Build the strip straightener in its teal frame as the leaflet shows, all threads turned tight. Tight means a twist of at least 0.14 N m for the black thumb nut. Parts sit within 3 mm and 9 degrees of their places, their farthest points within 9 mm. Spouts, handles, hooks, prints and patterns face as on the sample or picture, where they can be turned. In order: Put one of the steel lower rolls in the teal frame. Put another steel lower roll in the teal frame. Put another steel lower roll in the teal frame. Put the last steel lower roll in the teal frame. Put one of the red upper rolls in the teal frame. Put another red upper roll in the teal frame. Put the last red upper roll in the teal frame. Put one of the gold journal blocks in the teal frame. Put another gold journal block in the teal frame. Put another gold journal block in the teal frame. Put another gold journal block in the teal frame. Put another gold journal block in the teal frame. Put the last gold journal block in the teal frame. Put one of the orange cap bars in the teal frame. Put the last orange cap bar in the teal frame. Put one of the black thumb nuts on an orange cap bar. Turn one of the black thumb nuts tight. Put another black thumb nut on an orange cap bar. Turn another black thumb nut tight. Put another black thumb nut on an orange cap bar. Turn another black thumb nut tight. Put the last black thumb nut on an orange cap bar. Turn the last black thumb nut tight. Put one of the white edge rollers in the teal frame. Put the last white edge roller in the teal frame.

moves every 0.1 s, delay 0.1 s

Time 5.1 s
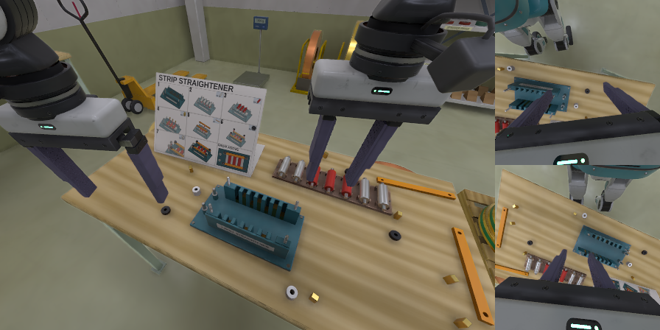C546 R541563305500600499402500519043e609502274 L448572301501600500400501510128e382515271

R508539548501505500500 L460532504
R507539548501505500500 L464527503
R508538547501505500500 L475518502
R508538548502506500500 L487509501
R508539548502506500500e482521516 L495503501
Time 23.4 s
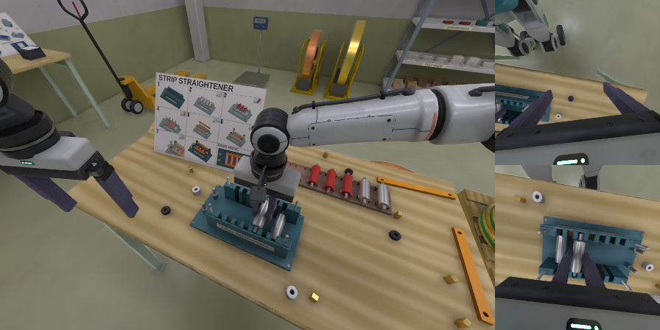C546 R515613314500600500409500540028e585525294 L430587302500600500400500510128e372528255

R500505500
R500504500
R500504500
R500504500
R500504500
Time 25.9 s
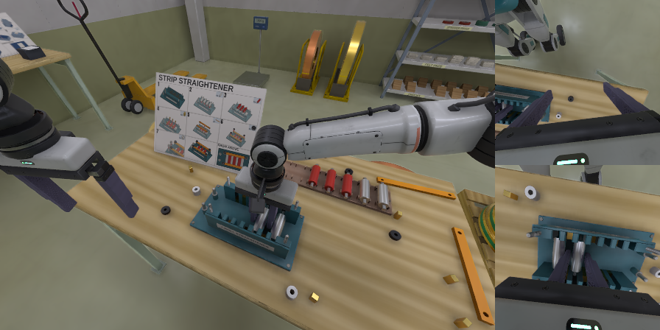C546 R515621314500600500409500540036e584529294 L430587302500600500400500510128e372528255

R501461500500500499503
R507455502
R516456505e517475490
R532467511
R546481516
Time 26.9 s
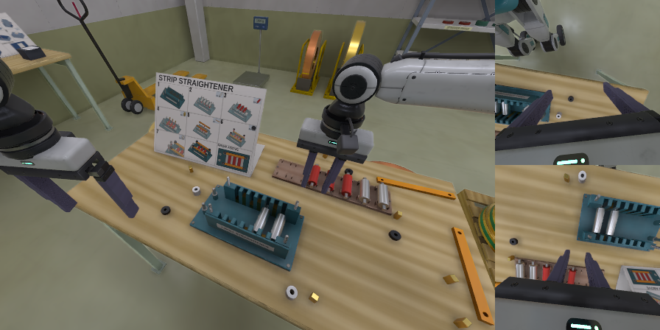C546 R551596326500600500408500540039e608519281 L429587302500600500400500510128e372528255

R557504520
R556511519
R554518518e513510490
R552524518e510511492
R549529517e507515495
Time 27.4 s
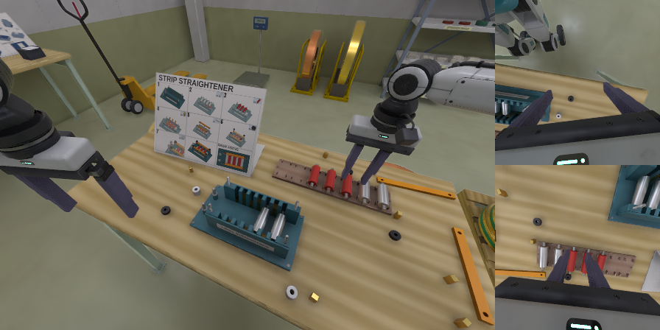C546 R582602337500600499408500540039e620524273 L429587302500600500400500510128e372528255

R540529514e504514497
R530525510
R516516506501500500500
R505508503
hold
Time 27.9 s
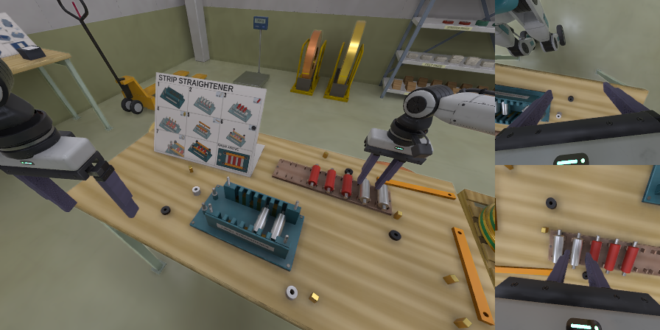C546 R599615342499600500408500540039e621531272 L429586302500600500400500510128e372528255

R499501500
hold
hold
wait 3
R501505500
R501511500
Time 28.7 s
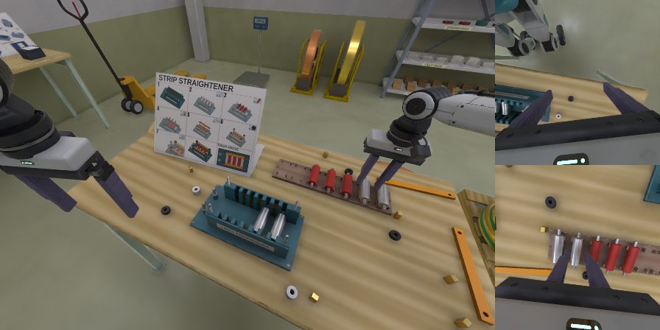C546 R599615342500600500408500540039e621531272 L430587302500600500400500510128e372528255

R501516499
R501517499
R501513499
R500508500
R500504501
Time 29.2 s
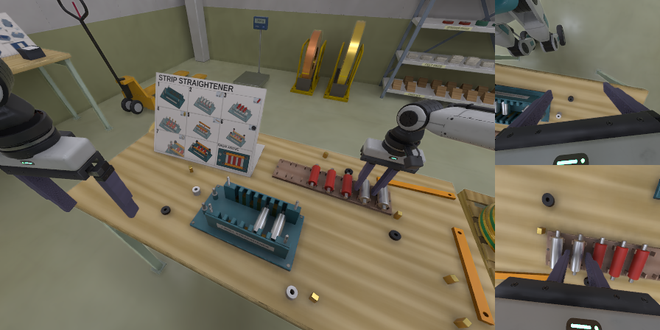C546 R599622342500600500408500540039e621535273 L430587302500600500400500510128e372528255

R500502500
hold
R500501499500500500461
hold
R500500500
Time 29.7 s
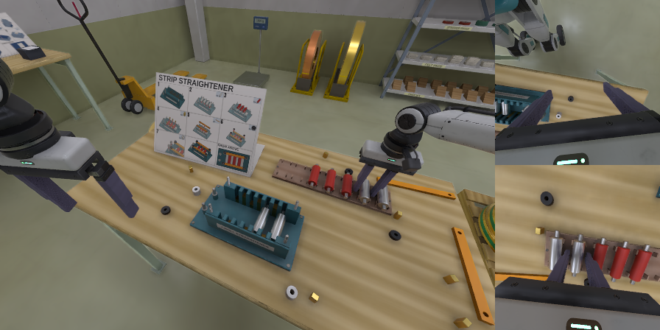C546 R599624342500600500408500540039e621535273 L430587302500600500400500510128e372528255

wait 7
R499499501
hold
hold
R499497500
R499493500
R499484501
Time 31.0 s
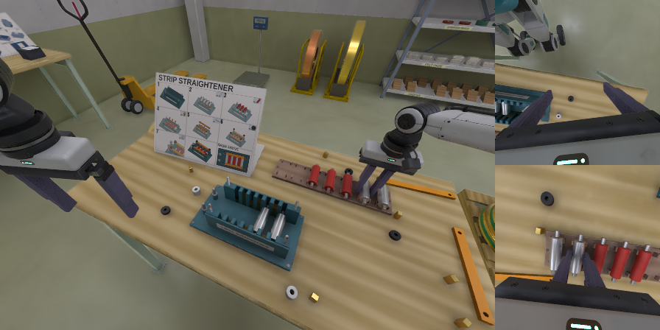C546 R599623342500600500408500540028e621535273 L429586302500600500400500510128e372528255

R498475500
R492469498e501483498
R482466495
R468466492
R457468490
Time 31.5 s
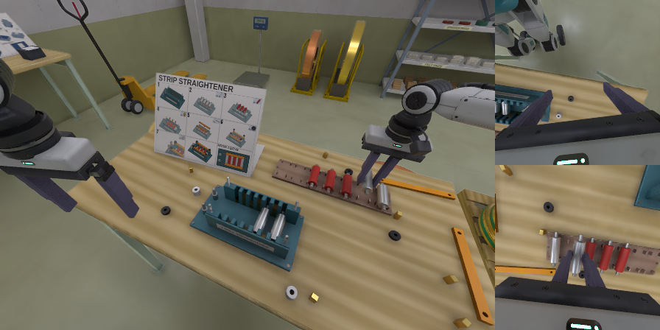C546 R593609340500600500408500540028e622529272 L429587302500600500400500510128e372528255

R452471489
R450475488e487484509
R448482487e483485512
R447489487e480490515
R445494486e477494517
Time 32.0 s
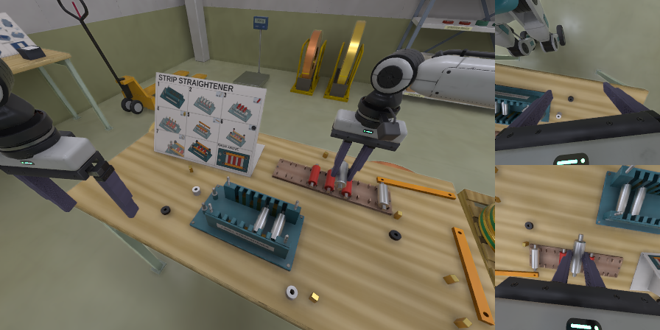C546 R566596334500600500408500540028e616521276 L429586302500600500400500510128e372528255

R444497486e474495518
R444499486e471495518
R445499487e468496518
R445499487e465496517
R445500486e462497516
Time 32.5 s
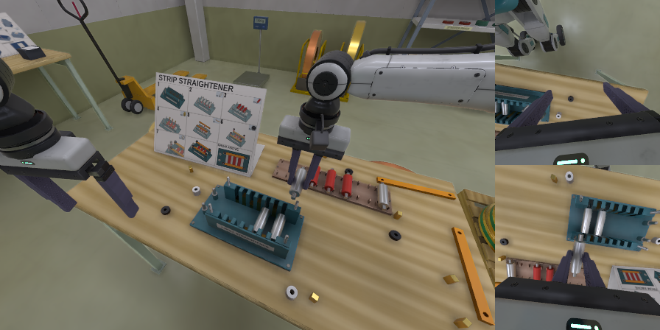C546 R535596326500600500408500540028e600518286 L429587302500600500400500510128e372528255

R445503487e460500515
R448508487e460504513
R456517489500501500500e464507510
R466522492
R480516495
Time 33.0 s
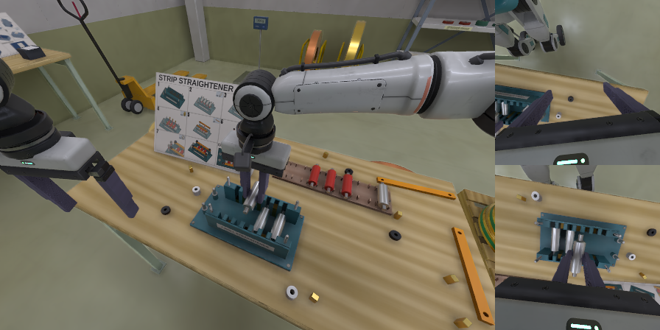C546 R508602320501600500409501541028e578519294 L430587302500600500400500510128e372528255

R493509498
R499503500
R500501500
R500500500
hold
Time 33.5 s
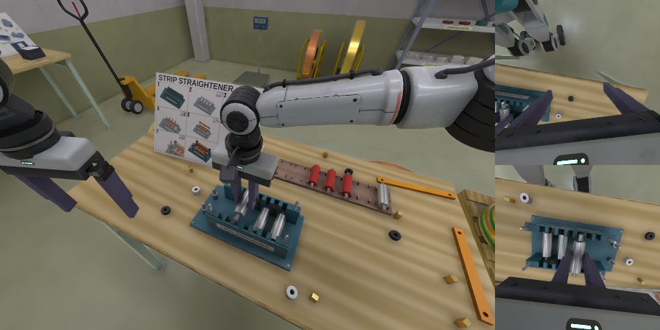C546 R504606319500600500409500541028e573522295 L430587302500600500400500510128e372528255

R500499500
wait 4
R500499499
hold
hold
hold
R501499500
R502499499
